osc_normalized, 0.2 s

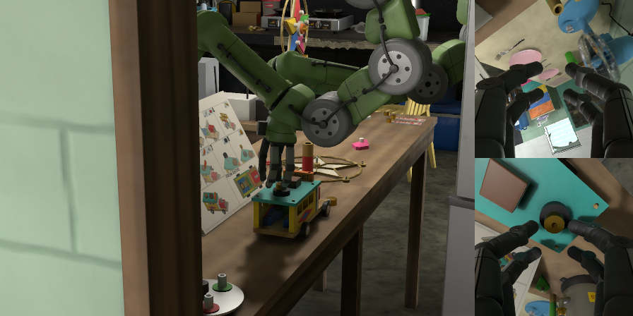R 381 93 143, 7 9 -99, -79 61 0, 33, tips 19 -25 146, 18 25 146, -18 25 146, -18 -24 146. L 574 340 323, 68 20 -71, 13 92 38, 25, tips 18 20 147, 18 -21 147, -18 -20 146, -18 20 147. Base. Camera -640 1465 677, 61 -74 -27, -77 -63 -1

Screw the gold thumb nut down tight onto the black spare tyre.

[-0.044, 0.018, 0.002, -0.004, 0.005, 0.682, 0.46, 0.000, 0.000, 0.000, 0.000, 0.000, 0.000, 0.000, 0.000, 0.000, 0.000, 0.000, 0.000, 0.000, 0.000, 0.000, 0.000, 0.000, 0.000, 0.60, 0.000, 0.000, 0.000, 0.000, 0.000, 0.000, 0.000, 0.000, 0.000, 0.000, 0.000, 0.000, 0.000, 0.000, 0.000]
